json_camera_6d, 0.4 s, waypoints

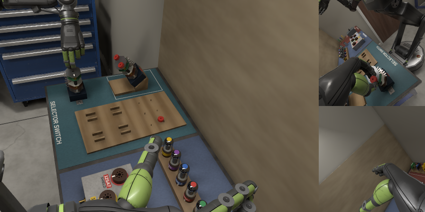R 43 70 292, 54 -43 72, 83 39 -39, 96, tips 15 -12 123, 21 106 124, 4 106 125, -13 107 122, -28 104 102. L -323 -157 935, -9 72 68, -25 -68 69, 14, tips 15 -32 124, 23 -61 125, 6 -62 125, -10 -43 56, -22 -42 51. Base. Camera 684, 9 -72 -69
{"right": {"position": [0.043, 0.070, 0.292], "rotation": [0.114, -0.811, -0.573, 0.832, 0.393, -0.391], "gripper": 0.096, "thumb": [0.015, -0.012, 0.123], "index": [0.021, 0.106, 0.124], "middle": [0.004, 0.106, 0.125], "ring": [-0.013, 0.107, 0.122], "little": [-0.028, 0.104, 0.102]}, "left": {"position": [-0.323, -0.157, 0.935], "rotation": [-0.965, 0.109, -0.240, -0.248, -0.682, 0.688], "gripper": 0.014, "thumb": [0.015, -0.032, 0.124], "index": [0.023, -0.061, 0.125], "middle": [0.006, -0.062, 0.125], "ring": [-0.010, -0.043, 0.056], "little": [-0.022, -0.042, 0.051]}, "base": [0.000, 0.000, 0.000]}

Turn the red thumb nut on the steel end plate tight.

{"right": {"position": [0.043, 0.070, 0.292], "rotation": [0.114, -0.811, -0.574, 0.833, 0.393, -0.390], "gripper": 0.096, "thumb": [0.015, -0.012, 0.123], "index": [0.021, 0.106, 0.124], "middle": [0.004, 0.106, 0.125], "ring": [-0.013, 0.107, 0.122], "little": [-0.028, 0.104, 0.102]}, "left": {"position": [-0.322, -0.158, 0.935], "rotation": [-0.836, -0.432, 0.339, 0.542, -0.544, 0.641], "gripper": 0.001, "thumb": [0.014, -0.048, 0.119], "index": [0.022, -0.056, 0.123], "middle": [0.006, -0.055, 0.122], "ring": [-0.011, -0.042, 0.056], "little": [-0.021, -0.041, 0.052]}, "base": [0.000, 0.000, 0.000]}
